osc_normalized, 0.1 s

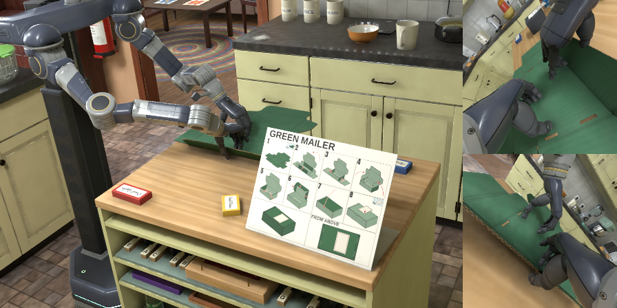R 628 4 21, 13 18 -97, -5 98 18, 47, tips 16 15 124, 21 102 126, 4 52 126, -13 53 122, -28 90 109. L 570 118 17, 1 0 -100, -100 1 -1, 54, tips 17 -12 124, 21 -80 126, 3 -81 125, -12 -81 122, -27 -83 110. Base. Camera 1568 -1402 885, -49 74 -46, 85 51 -9

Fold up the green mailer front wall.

[0.001, -0.002, -0.008, 0.000, 0.000, 0.000, 0.84, 0.012, 0.099, -0.042, 0.000, -0.061, 0.007, 0.000, -0.027, -0.014, 0.000, 0.000, 0.000, 0.003, -0.010, 0.003, 0.000, 0.000, 0.000, 0.000, 0.000, 0.000, -0.16, 0.000, 0.000, 0.000, 0.000, 0.000, 0.000, 0.000, 0.000, 0.000, 0.000, 0.000, 0.000, 0.000, 0.000, 0.000, 0.000, 0.000, 0.000]
